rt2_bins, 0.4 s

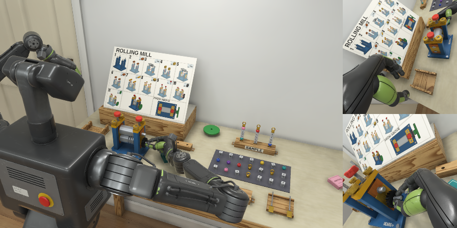R 460 -104 64, 4 97 -25, 100 -4 0, 0, tips 15 35 123, 16 55 124, 6 44 65, -10 41 57, -21 41 52. L 454 258 273, 0 0 -100, -71 70 1, 35, tips 15 -22 124, 24 -71 125, 6 -72 125, -10 -40 66, -21 -39 59. Base. Camera -483 -546 821, 81 29 -51, 35 -94 2

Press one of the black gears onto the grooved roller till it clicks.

0 127 131 128 128 128 128 255 129 145 121 131 111 120 128 128 129 129 128 129 128 128 129 128 128 128 128 128 128 162 128 128 128 128 128 128 128 128 128 128 128 128 128 128 128 128 128 128
